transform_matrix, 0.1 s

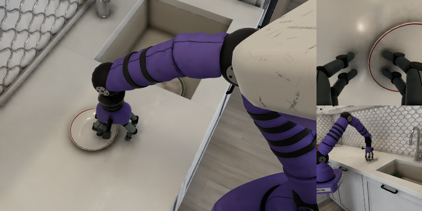R 434 364 222, 0 1 -100, 43 90 1, 49, tips 18 -33 147, 18 31 147, -18 32 147, -18 -31 147. Camera -34 414 1100, 50 -19 -85, -32 -95 2
matrix: -0.903 0.429 0.002 0.434 0.429 0.903 0.009 0.364 0.002 0.009 -1.000 0.222; gripper: 0.049; thumb: 0.018 -0.033 0.147; index: 0.018 0.031 0.147; middle: -0.018 0.032 0.147; ring: -0.018 -0.031 0.147

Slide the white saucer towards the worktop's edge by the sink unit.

matrix: -0.903 0.429 -0.002 0.433 0.429 0.903 0.004 0.328 0.004 0.002 -1.000 0.222; gripper: 0.046; thumb: 0.018 -0.031 0.147; middle: -0.018 0.031 0.147
